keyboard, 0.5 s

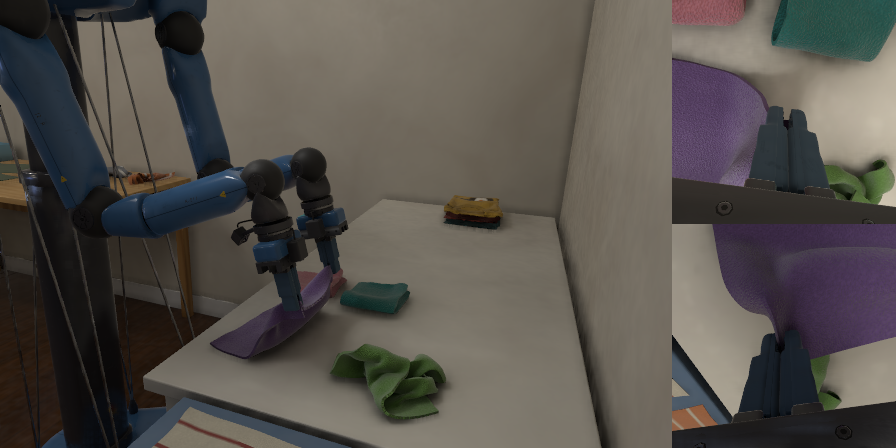R -69 375 782, 24 97 -9, 36 0 93, 5. L 1 375 960, 24 97 -10, 90 -26 -35, 5. Base. Camera 1287, 1 28 96, 100 -2 0

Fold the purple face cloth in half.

R> d1 x5 L> d1 j1 x5
